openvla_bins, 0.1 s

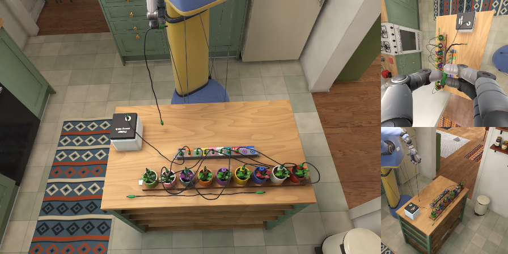R -109 -326 826, 5 81 58, 0 -58 82, 2, tips 0 -14 159, 15 7 161, -15 13 160. Base. Camera 2071, -4 -50 -87

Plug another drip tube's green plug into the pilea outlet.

128 128 128 128 128 128 0 128 128 128 128 128 128 128 128 128 128 128 128
